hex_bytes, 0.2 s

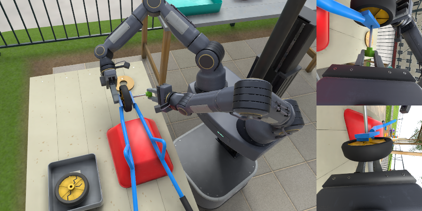R -133 816 682, 31 42 -85, 14 -91 -40, 21. L 15 816 725, -64 46 62, -16 -86 48, 26. Base. Camera 1652, 5 78 63, 100 -6 0

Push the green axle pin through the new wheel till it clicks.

800800800800800800CE683680D82E81082E7E3FFF800800800
